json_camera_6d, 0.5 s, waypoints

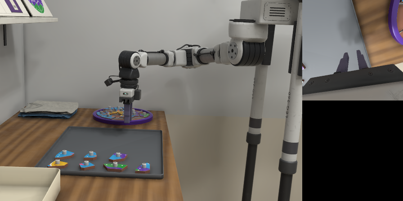R -88 69 1513, -4 98 21, 15 -20 97, 25. Base. Camera 1184, 4 -98 -20
{"arm": {"position": [-0.088, 0.069, 1.513], "rotation": [-0.988, -0.070, 0.138, 0.150, -0.200, 0.968], "gripper": 0.025}, "base": [0.000, 0.000, 0.000]}

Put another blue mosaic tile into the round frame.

{"arm": {"position": [-0.098, 0.109, 1.329], "rotation": [-0.968, -0.086, 0.236, 0.248, -0.183, 0.951], "gripper": 0.025}, "base": [0.000, 0.000, 0.000]}
